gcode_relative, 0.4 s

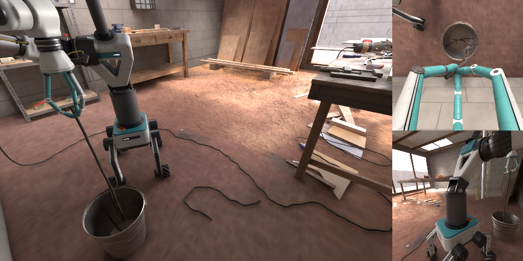R 585 -99 745, -1 0 -100, 100 2 -1, 3, tips 0 -5 199, -2 6 193, -11 7 196. Base. Camera 1240 134 1009, -82 24 -52, 29 96 -3

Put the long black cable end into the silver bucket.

G91 G1 X1.6 Y0.6 Z-92.0 A0.0 B0.0 C0.0 S39.5
